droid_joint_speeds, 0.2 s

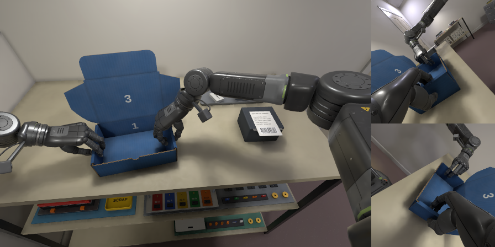R joints 93 33 -98 87 111 -56 -46, 495 -64 48, 1 -8 -100, -3 100 -8, 16, tips 16 35 123, 24 66 126, 6 66 125, -10 42 59, -21 40 54. L joints 62 52 -63 84 127 -63 -77, 491 173 45, 3 -39 -92, -1 92 -39, 3, tips 14 -40 122, 26 -58 125, 5 -58 125, -11 -46 60, -21 -42 51. Torso joints 238. Base. Head -13 42. Camera 118 -18 526, 67 -16 -73, -22 -98 2

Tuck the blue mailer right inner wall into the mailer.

[-0.01, -0.01, 0.00, 0.00, 0.00, 0.01, 0.00, 1.00, -0.001, 0.010, -0.009, -0.001, -0.009, -0.004, -0.001, -0.009, -0.006, 0.001, 0.001, -0.005, -0.002, 0.005, -0.005, 0.00, 0.00, 0.00, 0.00, 0.00, 0.00, 0.00, 1.00, 0.000, 0.000, 0.000, 0.000, 0.000, 0.000, 0.000, 0.000, 0.000, 0.000, 0.000, 0.000, 0.000, 0.000, 0.000, 0.000, 0.000, 0.000, 0.00, 0.00, 0.00]
